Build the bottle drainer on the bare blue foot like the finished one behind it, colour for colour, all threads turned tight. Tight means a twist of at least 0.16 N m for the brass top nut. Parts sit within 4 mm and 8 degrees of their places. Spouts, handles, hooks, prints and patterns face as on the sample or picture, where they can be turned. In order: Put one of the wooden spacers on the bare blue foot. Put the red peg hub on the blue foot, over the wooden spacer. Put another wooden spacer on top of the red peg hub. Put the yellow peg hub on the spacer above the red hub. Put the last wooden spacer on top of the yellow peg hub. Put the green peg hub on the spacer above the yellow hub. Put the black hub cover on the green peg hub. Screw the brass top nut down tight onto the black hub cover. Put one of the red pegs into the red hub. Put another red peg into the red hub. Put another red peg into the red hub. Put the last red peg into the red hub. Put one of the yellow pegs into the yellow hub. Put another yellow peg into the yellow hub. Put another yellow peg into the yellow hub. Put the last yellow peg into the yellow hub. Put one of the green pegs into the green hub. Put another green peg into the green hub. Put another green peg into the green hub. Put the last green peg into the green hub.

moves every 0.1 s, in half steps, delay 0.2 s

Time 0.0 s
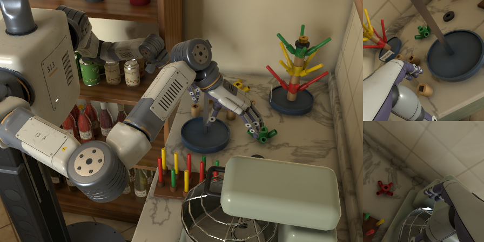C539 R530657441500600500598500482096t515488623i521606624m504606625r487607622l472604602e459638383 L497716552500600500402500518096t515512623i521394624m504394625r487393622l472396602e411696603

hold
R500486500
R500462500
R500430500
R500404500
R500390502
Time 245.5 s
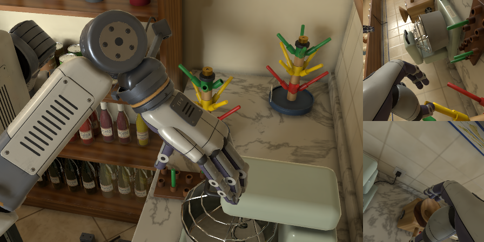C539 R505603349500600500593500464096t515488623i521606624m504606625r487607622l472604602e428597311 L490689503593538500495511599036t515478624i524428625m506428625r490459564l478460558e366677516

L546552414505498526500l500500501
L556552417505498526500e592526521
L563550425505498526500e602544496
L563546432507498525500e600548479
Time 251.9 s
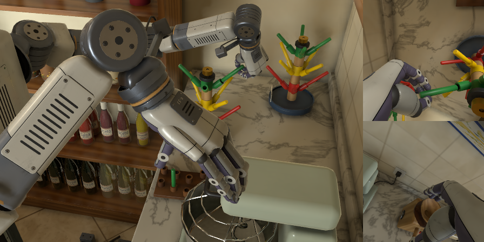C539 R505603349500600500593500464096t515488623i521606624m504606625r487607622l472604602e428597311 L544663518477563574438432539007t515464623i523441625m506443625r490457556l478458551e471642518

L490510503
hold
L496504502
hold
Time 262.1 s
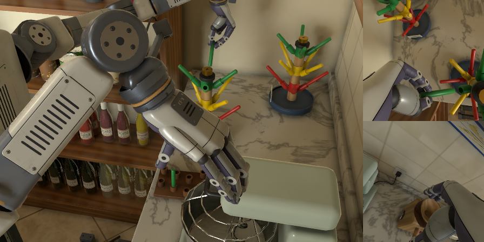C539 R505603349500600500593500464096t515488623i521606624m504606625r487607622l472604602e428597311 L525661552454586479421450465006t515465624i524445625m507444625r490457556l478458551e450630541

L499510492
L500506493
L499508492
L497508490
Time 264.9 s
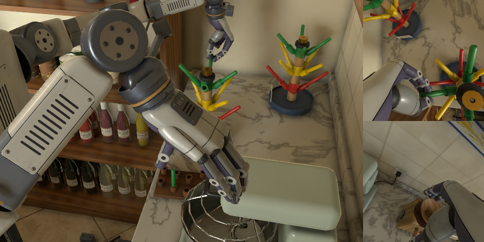C539 R505603349500600500593500464096t515488623i521606624m504606625r487607622l472604602e428597311 L524668545455586477420450469005t515465624i524446625m508444625r490457556l478458551e447633543

Lt500495499i500502500m499503499
L500502500500498503500t499501500i501500500m500499500
L502500501t500503500i500497500m500497500
L502500501t500505500i500495500m500495500
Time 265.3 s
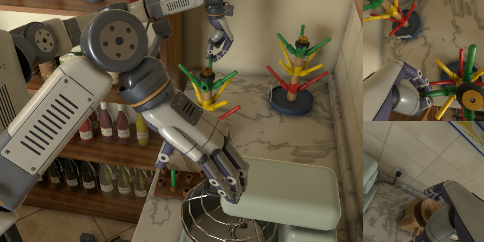C539 R505603349500600500593500464096t515488623i521606624m504606625r487607622l472604602e428597311 L524668545454586477420449468007t516466625i524445625m508443625r490457556l478458551e447633543

L502496504t500514499i501486500m500484499r500502504l501502504
L503494502t500511500i500486500m499486500r500501504l500501503
L512488487501502498500t500506500m499491500r500502507l501502506
L521482465500504497500l500501503
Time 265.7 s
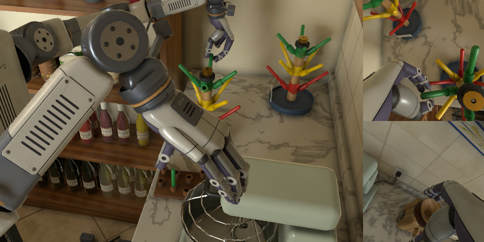C539 R505603349500600500593500464096t515488623i521606624m504606625r487607622l472604602e428597311 L525667545454586477420449468031t515478624i525433625m508430625r490459559l478459553e448633542

L519470444502512494500r500501505l500500503
L507460433506520489500r500500502l500500502
L489458434506528485500r500500502
L472460440507532483500
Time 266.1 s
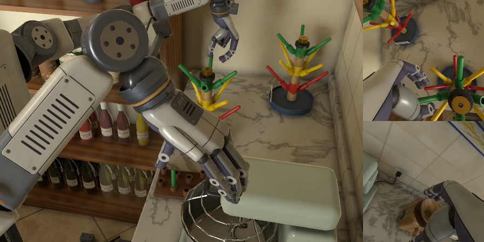C539 R506603349500600500593500464096t515488623i521606624m504606625r487607622l472604602e428597311 L528662536456588483416453474035t515478624i524429625m507428625r490460565l478460557e450634540

L464466441507534483500l501500501e453468533
L465474439506536482500e462482524
L470488440505536484500e473522510
L468500442506536485500l500501501
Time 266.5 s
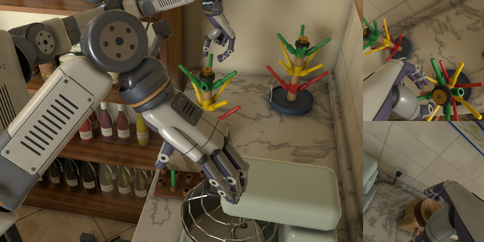C539 R505603349500600500593500464096t515488623i521606624m504606625r487607622l472604602e428597311 L522655524465594497407465492035t515478624i524429625m507428625r490460566l479460559e442629546

L470514446507534483500
L469522447507534483500
L468534449507534483500
L468542449507536483500
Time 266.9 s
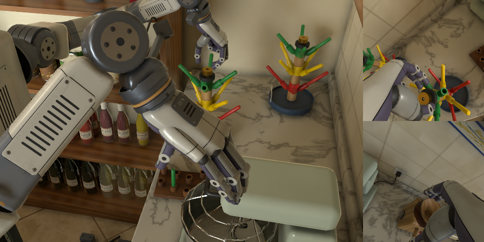C539 R506603349500600500593500464096t515488623i521606624m504606625r487607622l472604602e428597311 L516657513478597510404476515035t515478624i524429625m507428625r490460566l478461560e439642545

L468548449506536482500
L469550447507534483500
L471550449507534483500
L471550449507536483500
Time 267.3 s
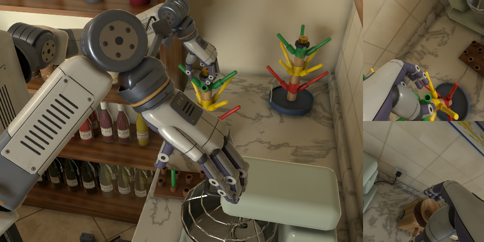C539 R505603349500600500593500464096t515488623i521606624m504606625r487607622l472604602e428597311 L510666502494598519408487537035t515478624i524429625m507428625r490460566l478461560e431655542

L468548449507536483500
L467548451507534483500
L468548452507534483500
L470550450506534482500
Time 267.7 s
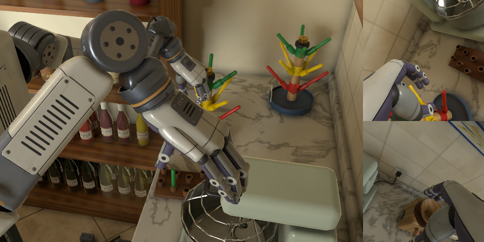C539 R505603349500600500593500464096t515488623i521606624m504606625r487607622l472604602e428597311 L505676492511596524419495559035t515478624i524429625m507428625r490460566l478461560e422664539

L470550450506536482500
L470550450507536483500
L468550452507536483500
L468550452507534483500
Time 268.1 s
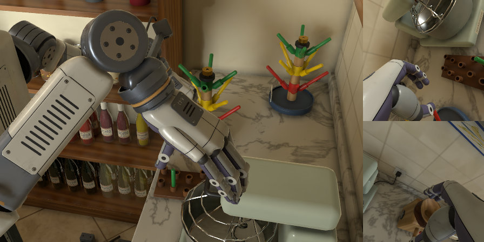C539 R505603349500600500593500464096t515488623i521606624m504606625r487607622l472604602e428597311 L499686482529593524436500577035t515478624i524429625m507428625r490460566l478461560e411670537

L468550452507534483500
L470550450507536483500
L470550453506536482500
L470552453506536482500
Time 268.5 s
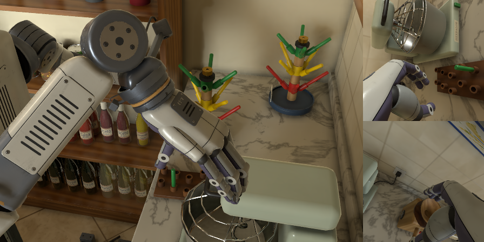C539 R505603349500600500593500464096t515488623i521606624m504606625r487607622l472604602e428597311 L493696472546587520457502590035t515478624i524429625m507428625r490460566l478461560e402671536

L470550453507534483500
L472546457506532485500
L478536466504526488500
L483528475504518491500
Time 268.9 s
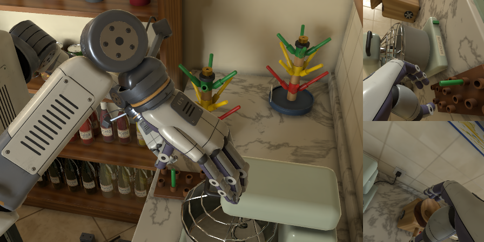C539 R505603349500600500593500464096t515488623i521606624m504606625r487607622l472604602e428597311 L488706462560579511480501598035t515478624i524429625m507428625r490460566l478461560e398670536

L492514487502510494500
hold
hold
hold
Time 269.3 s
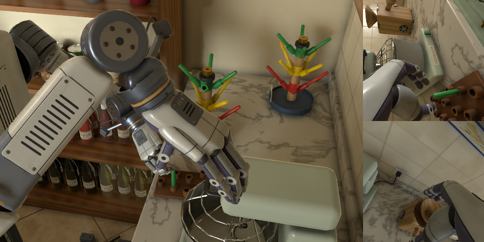C539 R505603349500600500593500464096t515488623i521606624m504606625r487607622l472604602e428597311 L486709458564576507489500599035t515478624i524429625m507428625r490460566l478461560e397670537

L509518502t500495500i499509501m500504501
L518536503
L520542503t500495500i500505500m500505500
L517536500t499495500i500503500m500506500
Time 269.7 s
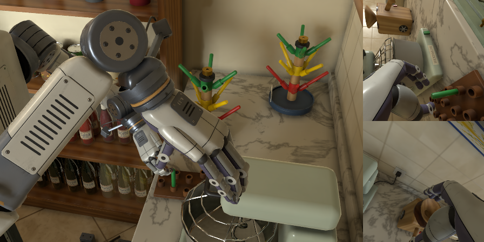C539 R505603349500600500593500464096t515488623i521606624m504606625r487607622l472604602e428597311 L488713459564576507489500599027t516475625i524435626m507431626r490460566l478461560e398670537

L512524501t499498500i500501500m500503500
L507514500t500496499i500503499m499502499l501499499
Lt500500499i500501500m500501500l501500500
Lt500499500m500502500
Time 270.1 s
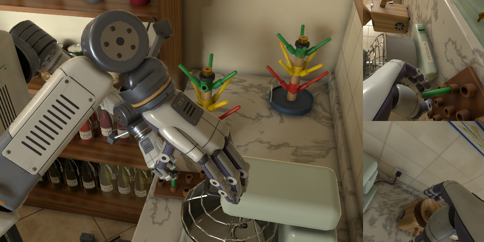C539 R505603349500600500593500464096t515488623i521606624m504606625r487607622l472604602e428597311 L490718459564576507489500599019t515471624i524438626m506435625r490460566l478461559e400672536

Li500499500
hold
Lt500496500i500506500m500506500
Lt500495500i500505500
Li500505500m500506500
Lt500496500i500506500m500506500
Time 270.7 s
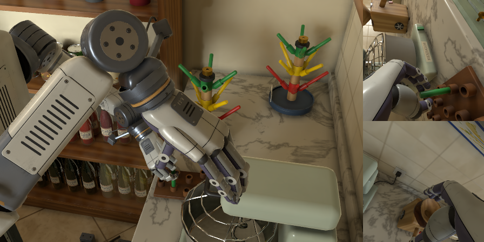C539 R505603349500600500593500464096t515488623i521606624m504606625r487607622l472604602e428597311 L490718459564576507489500599013t515468624i524440626m507440626r490460566l479461560e400672536

Lt500499500i500501500m500501500
Lt500495498i499502498m500502498
Lt501489497i499503498m499503497r500500497l500500498
Lt501487496i499505498m499505497l501500497
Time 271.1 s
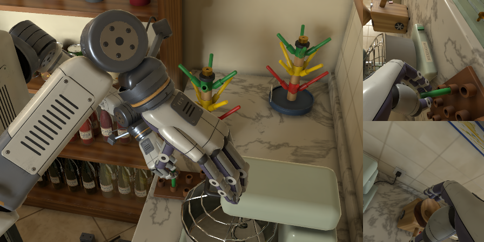C539 R505603349500600500593500464096t515488623i521606624m504606625r487607622l472604602e428597311 L490718459564576507489500599009t515467625i524444626m507443626r490460566l479461560e400672536

L500496500r500500497
L500480500i498507498m500506498r500500497l501499497
L500460500r500500497
L502438501l500500498e510486510
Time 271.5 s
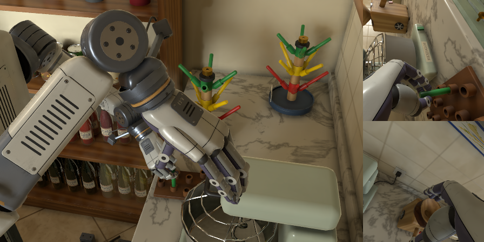C539 R505603349500600500593500464096t515488623i521606624m504606625r487607622l472604602e428597311 L490718459564576507489500599007t515465624i524443625m506443625r490460563l479461557e400671536

L508422503504500501500i499506498r500499497l500500498e520484513
L527414510514500501500
L547416517524500498500r500499497l500499498
L562420524532500497500
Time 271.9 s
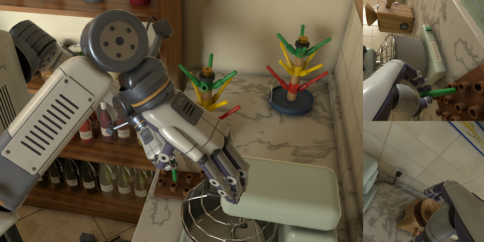C539 R505603349500600500593500464096t515488623i521606624m504606625r487607622l472604602e428597311 L491705460564576508489498599006t515465624i524443626m506444625r490460559l479461554e406668539

L567424527535502496500
L562422534538502496500r500499499l500499499
L549424538537500497500
L534424548537500497500
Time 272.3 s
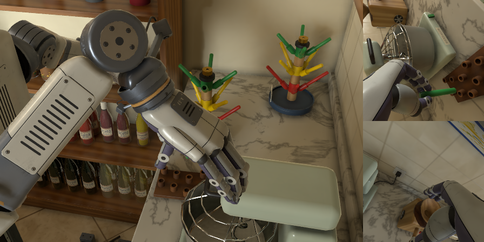C539 R505603349500600500593500464096t515488623i521606624m504606625r487607622l472604602e428597311 L504688465566571525490476597006t515465624i524444626m506444626r490459557l479460552e427658542

L526424556535500496500r499499499l500499499e544428515
L515424564536502495500e524424518
L507426565535502496500e510428520
L503432567534502498500e500442517
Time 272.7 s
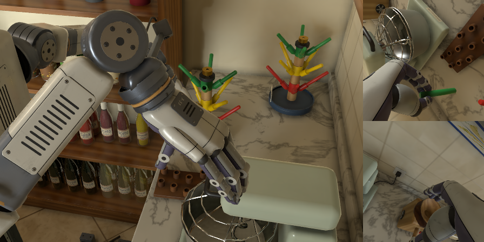C539 R505603349500600500593500464096t515488623i521606624m504606625r487607622l472604602e428597311 L511672476568561542489452587006t515465624i524444626m506444626r490458556l478458551e437643545

L501442566531500498500e492476511
L503472557521500498500e483514503
L503502542511500498500
L504514525
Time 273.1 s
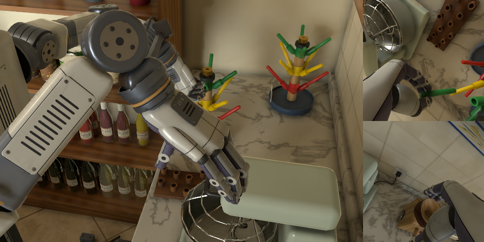C539 R505603349500600500593500464096t515488623i521606624m504606625r487607622l472604602e428597311 L512658490569548553489434574006t515465624i524444626m506444625r489458556l478458551e436637547

hold
hold
hold
hold
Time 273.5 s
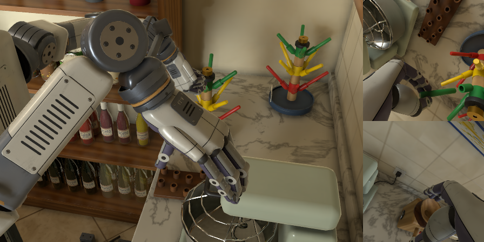C539 R505603349500600500593500464096t515488623i521606624m504606625r487607622l472604602e428597311 L512660495570547555489432572006t515465624i524444626m506444625r489458556l478458551e433641547

hold
L499512512500502497500
L497522520498504496500
L497522520497504498500
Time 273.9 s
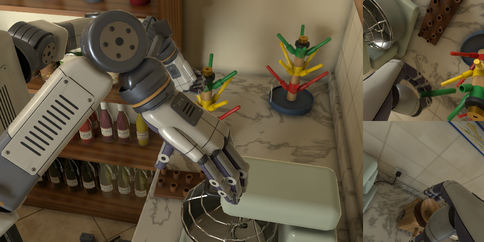C539 R505603349500600500593500464096t515488623i521606624m504606625r487607622l472604602e428597311 L512660494570546555489432572006t515465624i524444626m506444626r489458556l478458551e432643547

L500512513
L501508508
L502508507
L502510507
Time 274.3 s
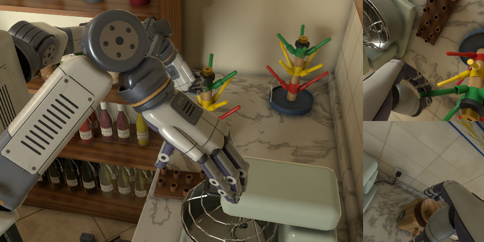C539 R505603349500600500593500464096t515488623i521606624m504606625r487607622l472604602e428597311 L512663498572546552489433574006t515465624i524444626m506444625r489458556l478458551e427650546

L501510508
L501508508
hold
hold
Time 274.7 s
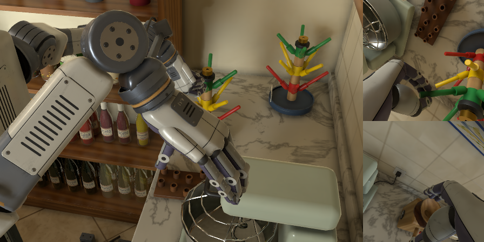C539 R505603348500600500593500464096t515488623i521606624m504606625r487607622l472604602e428597311 L512665499572546552489433573006t514465624i524444626m506444625r489458556l478458551e425651546

hold
L504504505t503487496i499507497m499507497r500499500
L503506510t504482493i498510496m499509495
L504512515t504481493
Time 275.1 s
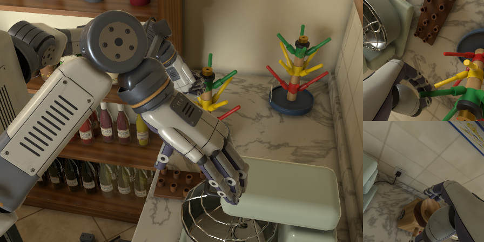C539 R505603348500600500593500464096t515488623i521606624m504606625r487607622l472604602e428597311 L512665499572546552489433573006t514465624i524444625m506444625r490458556l478458551e425651546

L506520519t504480493m500509496
L507526525t504481493i498510496
L507528528
L508522523
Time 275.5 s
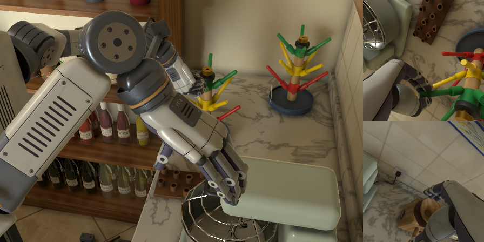C539 R505603348500600500593500464096t515488623i521606624m504606625r487607622l472604602e428597311 L513667501572546552489433573005t514464624i524444625m506444625r490457556l478458551e423654545

L506512515
L504502505
L503498500
L504498498500496500500
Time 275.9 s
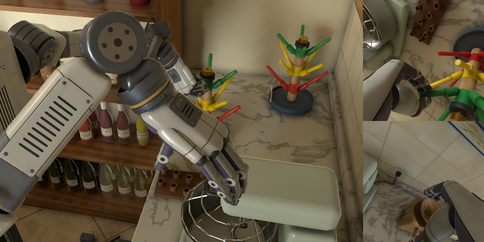C539 R505603348500600500593500464096t515488623i521606624m504606625r487607622l472604602e428597311 L513669503572546552489433573005t514464624i524445625m506444625r490457556l478458551e421655545

L506498499500494500500
hold
L503500500
hold
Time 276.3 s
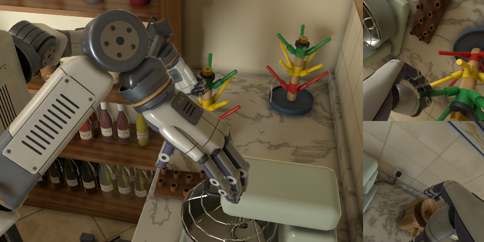C539 R505603349500600500593500464096t515488623i521606624m504606625r487607622l472604602e428597311 L514669503570546554487433573005t514464624i524445625m506444625r490457556l478458551e423653545

Lt505480493m499510495
Lt504485495i498507497m499507496
Lt501495499i499503499m500503499
L500500500500498497500t500501500i500499500m500499500
Lt500503500i500497500m500497500
